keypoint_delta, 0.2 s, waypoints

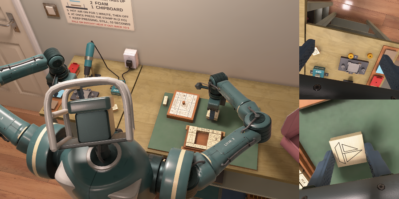R 224 1136 864, 0 100 0, 34 0 94, 51. L -391 946 831, 0 100 0, -96 0 27, 110. Base. Camera 1183, -5 77 64, 100 6 0

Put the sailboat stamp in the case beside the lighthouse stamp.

R481464460502500506497500497 L500500500 B500500500
